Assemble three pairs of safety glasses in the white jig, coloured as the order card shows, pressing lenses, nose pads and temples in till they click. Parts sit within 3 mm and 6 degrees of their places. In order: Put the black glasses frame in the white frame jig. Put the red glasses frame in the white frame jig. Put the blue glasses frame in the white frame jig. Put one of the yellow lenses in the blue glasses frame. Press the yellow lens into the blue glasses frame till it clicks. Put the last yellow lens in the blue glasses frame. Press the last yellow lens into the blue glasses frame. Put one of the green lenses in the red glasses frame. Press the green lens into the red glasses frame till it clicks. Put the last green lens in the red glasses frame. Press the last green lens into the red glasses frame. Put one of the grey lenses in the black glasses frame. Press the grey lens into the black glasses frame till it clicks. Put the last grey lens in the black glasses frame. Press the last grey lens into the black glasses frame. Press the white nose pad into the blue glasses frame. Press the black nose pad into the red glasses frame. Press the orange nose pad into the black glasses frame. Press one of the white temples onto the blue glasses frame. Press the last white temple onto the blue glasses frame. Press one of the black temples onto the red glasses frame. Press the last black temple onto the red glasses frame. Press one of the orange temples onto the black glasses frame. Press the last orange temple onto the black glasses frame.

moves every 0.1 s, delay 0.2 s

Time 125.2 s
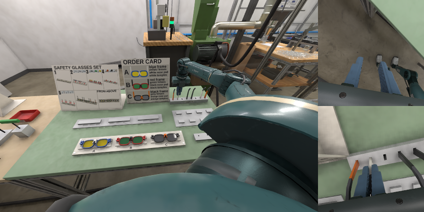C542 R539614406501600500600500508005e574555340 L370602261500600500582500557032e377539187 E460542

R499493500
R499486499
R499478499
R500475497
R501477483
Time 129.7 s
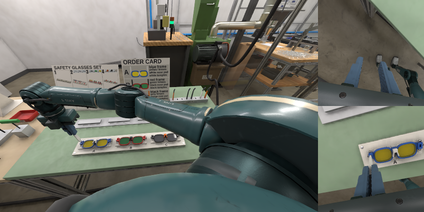C542 R405608322500600499600500508005e479554314 L370602261500600500582500557032e377539187 E460542

R499505500
R500506500
R500506500
R500504500
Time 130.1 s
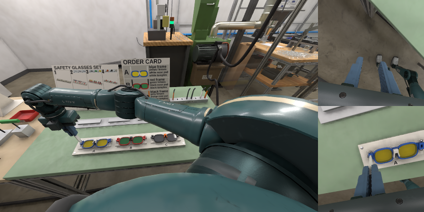C542 R405609322500600499600500508005e479554313 L370602261500600500582500557032e377539187 E460542

hold
hold
hold
R500501501
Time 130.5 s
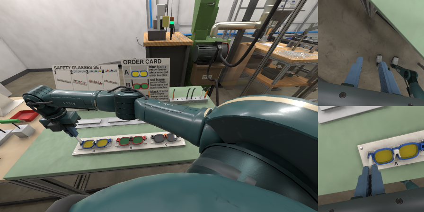C542 R405611322501600499600500508005e479555313 L370602261500600500582500557032e377539187 E460542

R500500501500500500515
hold
R500500500
hold
hold
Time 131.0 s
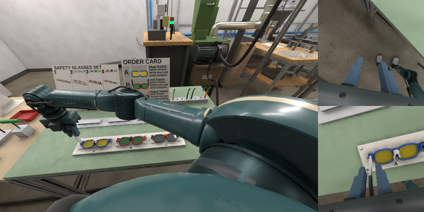C542 R405611322501600499600499508020e479555313 L370602261500600500582500557032e377539187 E460542

hold
R499496509
R499492520
R505487530
R514485535
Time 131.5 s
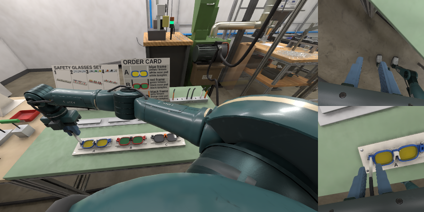C542 R405610324501600499600499508020e479554313 L370602261500600500582500557032e377539187 E460542

R528485536500500501500
R540488532
R550493528500500500500
R552495522e551515537
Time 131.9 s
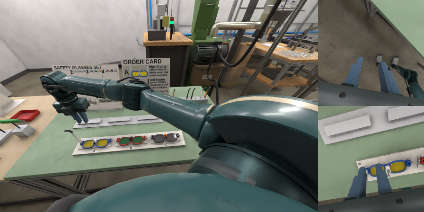C542 R413604338500600499600500508020e484551320 L370602261500600500582500557032e377539187 E460542

R554497518
R555497518
R554498517
R554499517500499499500
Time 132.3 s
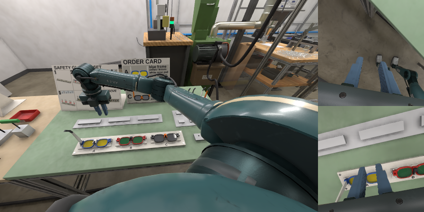C542 R435602347500600499600501508020e506557337 L370602261500600500582500557032e377539187 E460542

R553498517
R554498517
R553498517500500500500
R555499518
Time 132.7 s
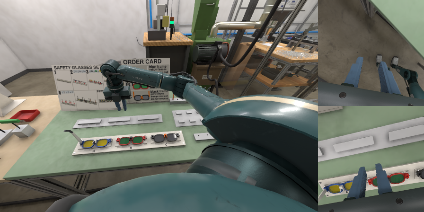C542 R457600354500600499600500509020e528559344 L370602261500600500582500557032e377539187 E460542

R554498517
R553498518
R553498518
R552498517
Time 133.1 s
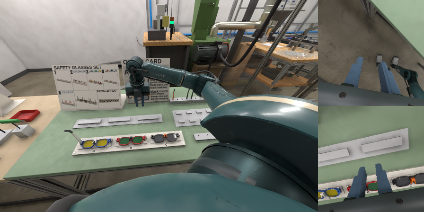C542 R477600361500600499600500509020e549558346 L370602261500600500582500557032e377539187 E460542

R553498517
R553498518
R553498518501500500500
R553498517
